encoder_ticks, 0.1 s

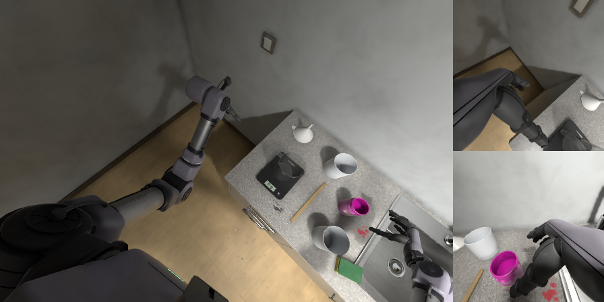R joints 7 42 71 79 -37 10, 534 -514 157, 33 60 -73, 88 -48 0, 96, tips 15 -11 123, 26 103 125, 5 105 126, -16 104 122, -39 99 105. L joints 23 0 104 9 -102 77, 565 219 300, 15 -69 -71, -48 -68 56, 96, tips 15 12 123, 26 -105 124, 5 -106 125, -16 -106 122, -40 -102 103. Torso joints 728. Base. Head 32 68. Camera 208 30 906, 31 20 -93, 53 -85 0
2123,2529,2851,2952,1629,2157,96,15,-11,123,26,103,125,5,105,126,-16,104,122,-39,99,105,2310,2051,3230,2149,883,2920,96,15,12,123,26,-105,124,5,-106,125,-16,-106,122,-40,-102,103,728,0,0,2048,2411,2826

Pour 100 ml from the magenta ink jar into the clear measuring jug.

2123,2529,2851,2952,1629,2157,96,15,-12,123,26,106,125,5,106,125,-16,106,122,-40,102,103,2310,2051,3230,2149,883,2920,96,15,12,123,26,-105,124,5,-106,125,-16,-106,122,-40,-102,103,728,0,0,2048,2411,2826
